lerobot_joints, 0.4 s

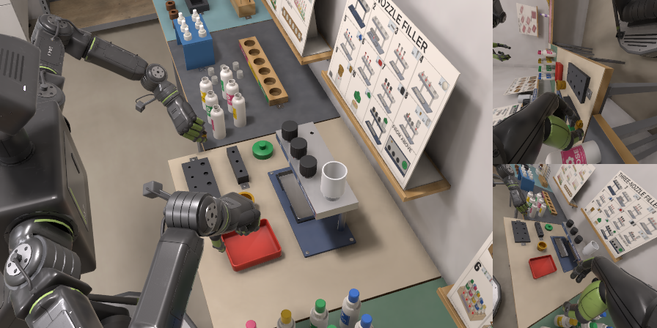R joints 118 72 -92 130 -80 69 -159, 370 -199 317, -1 0 -100, 76 65 -1, 45, tips 15 17 124, 24 77 125, 7 77 125, -10 40 65, -21 39 59. L joints 63 87 -97 102 154 -32 -153, 410 360 46, 66 -10 -74, 15 99 0, 3, tips 15 -34 124, 16 -60 125, 7 -45 63, -10 -43 56, -22 -41 51. Torso joints 388. Base. Camera 284 -775 1151, 15 66 -74, 96 -27 -5
{"right_j1.pos": 117.7, "right_j2.pos": 72.0, "right_j3.pos": -92.0, "right_j4.pos": 129.5, "right_j5.pos": -79.7, "right_j6.pos": 68.5, "right_j7.pos": -159.4, "right_grip.pos": 47, "right_thumb_x.pos": 15.2, "right_thumb_y.pos": 16.9, "right_thumb_z.pos": 124.0, "right_index_x.pos": 23.9, "right_index_y.pos": 76.7, "right_index_z.pos": 125.4, "right_middle_x.pos": 6.5, "right_middle_y.pos": 76.8, "right_middle_z.pos": 125.4, "right_ring_x.pos": -9.5, "right_ring_y.pos": 39.8, "right_ring_z.pos": 65.5, "right_little_x.pos": -21.2, "right_little_y.pos": 38.7, "right_little_z.pos": 59.4, "left_j1.pos": 62.7, "left_j2.pos": 87.1, "left_j3.pos": -97.5, "left_j4.pos": 101.8, "left_j5.pos": 153.6, "left_j6.pos": -32.1, "left_j7.pos": -152.8, "left_grip.pos": 4, "left_thumb_x.pos": 15.4, "left_thumb_y.pos": -33.9, "left_thumb_z.pos": 124.3, "left_index_x.pos": 16.0, "left_index_y.pos": -59.6, "left_index_z.pos": 125.2, "left_middle_x.pos": 6.8, "left_middle_y.pos": -45.0, "left_middle_z.pos": 62.5, "left_ring_x.pos": -9.8, "left_ring_y.pos": -43.3, "left_ring_z.pos": 55.7, "left_little_x.pos": -21.9, "left_little_y.pos": -41.3, "left_little_z.pos": 51.0, "t1.pos": 387.7, "forward.pos": 0.0, "left.pos": 0.0, "turn_left.pos": 0.0}

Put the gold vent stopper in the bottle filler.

{"right_j1.pos": 117.7, "right_j2.pos": 72.0, "right_j3.pos": -92.1, "right_j4.pos": 129.5, "right_j5.pos": -79.7, "right_j6.pos": 68.5, "right_j7.pos": -159.4, "right_grip.pos": 47, "right_thumb_x.pos": 15.3, "right_thumb_y.pos": 16.8, "right_thumb_z.pos": 124.0, "right_index_x.pos": 24.1, "right_index_y.pos": 76.7, "right_index_z.pos": 125.4, "right_middle_x.pos": 6.6, "right_middle_y.pos": 77.4, "right_middle_z.pos": 125.5, "right_ring_x.pos": -9.5, "right_ring_y.pos": 39.8, "right_ring_z.pos": 65.6, "right_little_x.pos": -20.8, "right_little_y.pos": 38.9, "right_little_z.pos": 58.9, "left_j1.pos": 64.9, "left_j2.pos": 81.4, "left_j3.pos": -94.4, "left_j4.pos": 97.7, "left_j5.pos": 146.0, "left_j6.pos": -51.6, "left_j7.pos": -155.6, "left_grip.pos": 0, "left_thumb_x.pos": 16.1, "left_thumb_y.pos": -44.8, "left_thumb_z.pos": 120.7, "left_index_x.pos": 17.6, "left_index_y.pos": -49.1, "left_index_z.pos": 121.6, "left_middle_x.pos": 6.8, "left_middle_y.pos": -45.0, "left_middle_z.pos": 62.4, "left_ring_x.pos": -9.9, "left_ring_y.pos": -43.6, "left_ring_z.pos": 55.5, "left_little_x.pos": -21.5, "left_little_y.pos": -41.3, "left_little_z.pos": 51.0, "t1.pos": 387.7, "forward.pos": 0.0, "left.pos": 0.1, "turn_left.pos": 0.0}
